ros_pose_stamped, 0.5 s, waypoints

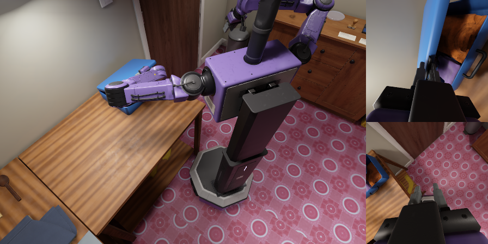R 480 -138 399, 46 10 -88, 8 -99 -7, 31. L 495 422 215, 71 47 -53, -44 -29 -85, 14. Base. Camera -470 455 1085, 53 -16 -83, -34 -94 -3
right_pose: {position: {x: 0.4796, y: -0.1378, z: 0.3987}, orientation: {x: -0.970, y: -0.031, z: -0.236, w: 0.042}}
right_gripper: {position: 0.0313}
left_pose: {position: {x: 0.4947, y: 0.4222, z: 0.2146}, orientation: {x: -0.769, y: 0.416, z: -0.226, w: 0.430}}
left_gripper: {position: 0.0141}
base: {forward: 0.0000, left: 0.0000, turn_left: 0.000}

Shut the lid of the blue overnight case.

right_pose: {position: {x: 0.4798, y: -0.1376, z: 0.3988}, orientation: {x: -0.970, y: -0.031, z: -0.236, w: 0.042}}
left_pose: {position: {x: 0.4790, y: 0.4119, z: 0.1654}, orientation: {x: -0.748, y: 0.402, z: -0.249, w: 0.466}}
left_gripper: {position: 0.0140}
